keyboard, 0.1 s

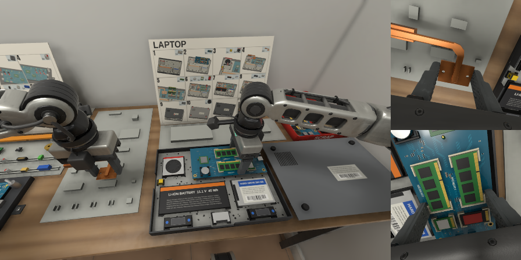R 128 400 273, 0 100 0, -9 0 100, 83. L -228 358 204, 0 100 0, 99 0 10, 48. Base. Head -6 46. Camera 441, 0 72 70, 100 0 0

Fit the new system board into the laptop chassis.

R> f5 x8 L> x6
